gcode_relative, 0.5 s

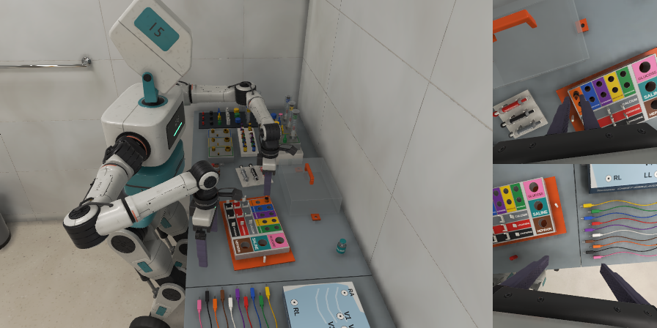R 340 -379 168, 0 0 -100, 0 -100 0, 128. L 484 3 89, 0 0 -100, 7 -100 0, 24. Base. Camera 534 -1110 994, -10 81 -58, 99 13 2

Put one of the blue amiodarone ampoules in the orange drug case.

T2 G91 G1 X-23.0 Y91.7 Z20.8 A-0.3 B0.0 C2.5 S29.0
